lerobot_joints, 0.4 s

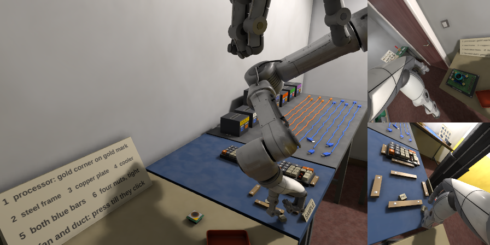R joints 46 43 -71 102 93 -91 -110, 439 -191 24, 0 0 -100, -99 10 0, 11, tips 17 31 122, 18 70 124, 7 47 80, -11 43 71. L joints 98 46 -63 85 -108 88 -121, 673 48 521, 0 0 -100, -100 0 0, 104, tips 9 10 133, 25 -112 135, 6 -113 135, -11 -113 131. Torso joints 862. Base. Camera 874 288 542, -28 -89 -36, -95 32 -4
{"right_j1.pos": 46.2, "right_j2.pos": 43.3, "right_j3.pos": -71.1, "right_j4.pos": 102.3, "right_j5.pos": 93.2, "right_j6.pos": -90.6, "right_j7.pos": -110.0, "right_grip.pos": 10, "right_thumb_x.pos": 16.6, "right_thumb_y.pos": 31.5, "right_thumb_z.pos": 122.0, "right_index_x.pos": 18.5, "right_index_y.pos": 69.9, "right_index_z.pos": 123.9, "right_middle_x.pos": 6.6, "right_middle_y.pos": 46.6, "right_middle_z.pos": 79.8, "right_ring_x.pos": -11.0, "right_ring_y.pos": 43.4, "right_ring_z.pos": 71.1, "left_j1.pos": 98.1, "left_j2.pos": 45.9, "left_j3.pos": -62.7, "left_j4.pos": 85.3, "left_j5.pos": -108.4, "left_j6.pos": 88.1, "left_j7.pos": -120.8, "left_grip.pos": 100, "left_thumb_x.pos": 8.8, "left_thumb_y.pos": 9.9, "left_thumb_z.pos": 133.1, "left_index_x.pos": 24.9, "left_index_y.pos": -112.5, "left_index_z.pos": 134.8, "left_middle_x.pos": 6.5, "left_middle_y.pos": -112.6, "left_middle_z.pos": 135.3, "left_ring_x.pos": -11.4, "left_ring_y.pos": -113.1, "left_ring_z.pos": 131.3, "t1.pos": 861.6, "forward.pos": 0.0, "left.pos": 0.0, "turn_left.pos": 0.0}

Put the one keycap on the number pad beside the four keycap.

{"right_j1.pos": 45.3, "right_j2.pos": 41.9, "right_j3.pos": -72.0, "right_j4.pos": 99.8, "right_j5.pos": 91.6, "right_j6.pos": -89.6, "right_j7.pos": -111.6, "right_grip.pos": 10, "right_thumb_x.pos": 16.5, "right_thumb_y.pos": 31.4, "right_thumb_z.pos": 121.9, "right_index_x.pos": 18.1, "right_index_y.pos": 70.2, "right_index_z.pos": 124.1, "right_middle_x.pos": 6.5, "right_middle_y.pos": 46.7, "right_middle_z.pos": 80.0, "right_ring_x.pos": -10.3, "right_ring_y.pos": 43.3, "right_ring_z.pos": 71.1, "left_j1.pos": 98.1, "left_j2.pos": 45.9, "left_j3.pos": -62.7, "left_j4.pos": 85.4, "left_j5.pos": -108.4, "left_j6.pos": 88.1, "left_j7.pos": -120.8, "left_grip.pos": 100, "left_thumb_x.pos": 8.8, "left_thumb_y.pos": 9.9, "left_thumb_z.pos": 133.1, "left_index_x.pos": 24.9, "left_index_y.pos": -112.5, "left_index_z.pos": 134.8, "left_middle_x.pos": 6.5, "left_middle_y.pos": -112.6, "left_middle_z.pos": 135.3, "left_ring_x.pos": -11.4, "left_ring_y.pos": -113.1, "left_ring_z.pos": 131.3, "t1.pos": 861.7, "forward.pos": 0.0, "left.pos": -0.1, "turn_left.pos": 0.0}
